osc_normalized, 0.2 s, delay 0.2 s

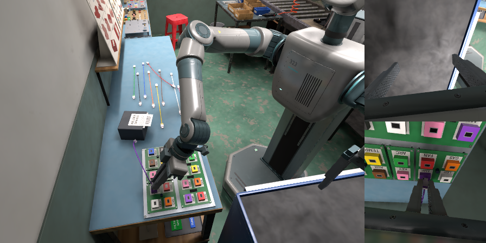R 779 24 859, 52 -10 -85, 33 94 9, 13. L 452 400 1063, 0 0 -100, 0 -100 0, 128. Base. Camera 861 385 1509, -33 -63 -70, -88 47 -1

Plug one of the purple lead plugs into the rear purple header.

[-0.013, 0.012, -0.013, -0.103, -0.106, 0.005, 1.00, -0.001, 0.002, 0.000, 0.000, 0.000, 0.000, -1.00, 0.000, 0.000, 0.000]
